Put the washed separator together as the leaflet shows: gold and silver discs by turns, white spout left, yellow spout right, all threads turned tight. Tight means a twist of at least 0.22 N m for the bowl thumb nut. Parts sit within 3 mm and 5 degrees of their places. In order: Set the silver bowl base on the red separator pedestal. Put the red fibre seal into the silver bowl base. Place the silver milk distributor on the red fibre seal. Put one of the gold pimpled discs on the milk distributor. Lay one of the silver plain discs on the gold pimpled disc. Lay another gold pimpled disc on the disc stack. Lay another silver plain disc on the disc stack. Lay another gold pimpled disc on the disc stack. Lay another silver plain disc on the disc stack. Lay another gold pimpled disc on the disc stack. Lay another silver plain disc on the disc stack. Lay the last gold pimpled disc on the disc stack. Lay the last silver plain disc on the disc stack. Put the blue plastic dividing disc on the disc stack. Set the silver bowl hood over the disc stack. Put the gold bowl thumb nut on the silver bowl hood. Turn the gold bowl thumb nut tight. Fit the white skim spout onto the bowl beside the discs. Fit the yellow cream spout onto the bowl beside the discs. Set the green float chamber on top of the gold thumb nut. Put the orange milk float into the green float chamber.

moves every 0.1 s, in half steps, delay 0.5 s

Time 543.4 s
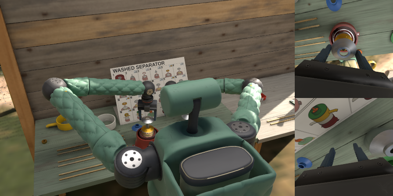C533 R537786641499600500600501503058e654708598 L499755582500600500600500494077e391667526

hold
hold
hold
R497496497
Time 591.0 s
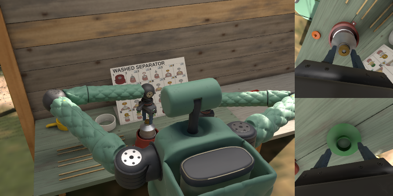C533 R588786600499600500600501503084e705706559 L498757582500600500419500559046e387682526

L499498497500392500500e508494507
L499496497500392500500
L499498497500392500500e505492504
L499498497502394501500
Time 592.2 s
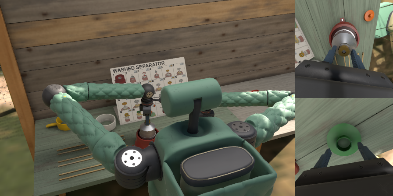C533 R588786600499600500600501503084e705706559 L498757582500600500518500402046e388675526

L497498497500392500500
L499496497500390500500e509486505
L499496497500392500500
L499498497500392500500
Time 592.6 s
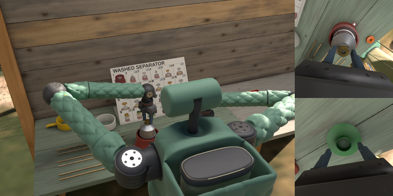C533 R588786600499600500600501503084e705706559 L498757582500600500588500452046e389672526

L499498497500392500500e507488505
L499498497502392501500
L499496497502390501500
L499498497501394498500e509490505
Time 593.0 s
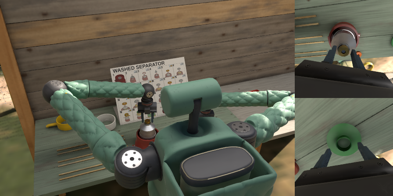C533 R588786600499600500600501503084e705706559 L498757582500600500598501519046e390668526

L499498497501402498500
L499496497500436500500
L499498496500476500500
hold
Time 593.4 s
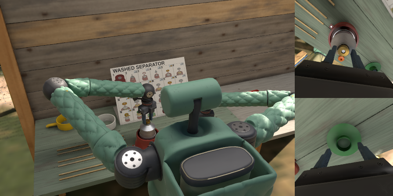C533 R588786600499600500600501503084e705706559 L498757582499600500546500589046e391665526

L499498497500500500478
hold
hold
hold
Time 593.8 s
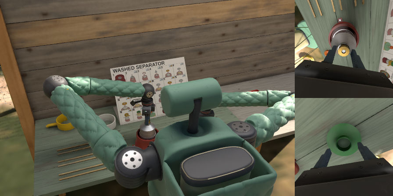C533 R588786600499600500600501503084e705706559 L498757582500600500509500600046e392663526

hold
hold
hold
hold
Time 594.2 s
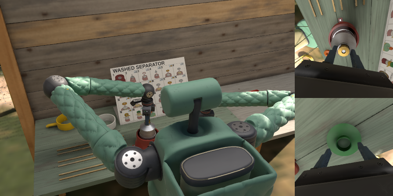C533 R588786600499600500600501503084e705706559 L498757582500600500510500600033e392663526

L499496497502544501500
L499496497500588500500e500518506
L499496497500608500500
L501496498500606500500e499524508
L501496498500608500500
L499496497500608500500e496520505
L499498497500608500500
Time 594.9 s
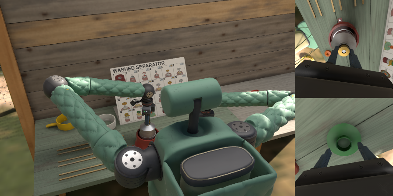C533 R588786600499600500600501503084e705706559 L498757582499600500540500592033e391664526

L499498497500606500500e498520506
L499496497500608500500
L498496499500608500500e500520506
L500496500500610500500
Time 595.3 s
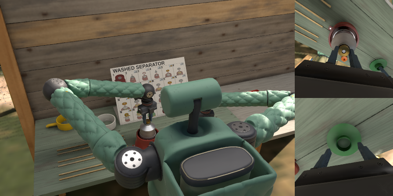C533 R588786600499600500600501503084e705706559 L498757582499600500589501545033e390668526

L501496498500608500500e500516506
L499498497502606501500
L499498497500608500500e500518506
L499498497500608500500
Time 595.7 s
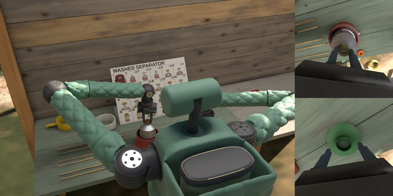C533 R588786600499600500600501503084e705706559 L498758582499600500595501469033e389671526

L501498498500608500500e502516507
L501496498500608500500
L501496498500608500500e504516508
L499498497501608498500
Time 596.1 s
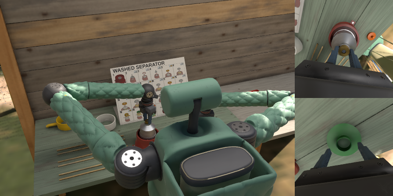C533 R588786600499600500600501503084e705706559 L498758582499600500535500406033e388674526

L499498497501610498500e501518504
L499496497503608499500
L501496498502610501500e501510504
L501496498500608500500
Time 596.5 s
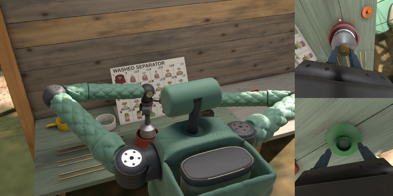C533 R588786600499600500600501503084e705706559 L498758582499600499458499409033e388677526

L501496498500608500500e501512504
L499496497501608498500
L499496497501610498500e502518505
L499496497500606500500
